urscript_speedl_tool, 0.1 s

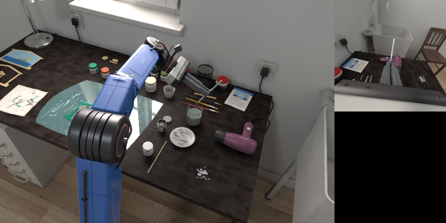R 181 686 763, 83 46 -33, -37 1 -93, 4. Camera 881, 2 73 69, 100 -3 0

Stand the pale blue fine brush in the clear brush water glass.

speedl(in_tool([-0.127, 0.006, 0.045, 0.00, 0.00, 0.00]), a=5)
rq_move(255)
